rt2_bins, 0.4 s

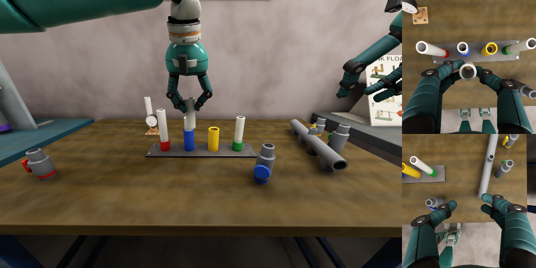R 469 -307 229, 43 1 -90, 1 -100 0, 44, tips 0 -31 145, 12 30 146, -12 30 147. L 564 29 178, 36 -1 -93, -10 -99 -3, 16, tips 0 17 144, 12 -16 146, -12 -16 146. Base. Head 0 25. Camera 199 0 263, 91 0 -42, 0 -100 0

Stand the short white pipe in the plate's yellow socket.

0 128 128 128 128 128 128 165 128 128 128 128 128 128 128 128 128 163 79 127 130 131 108 252 128 128 128 128 128 128 128 128 128 128 128 128 128 128
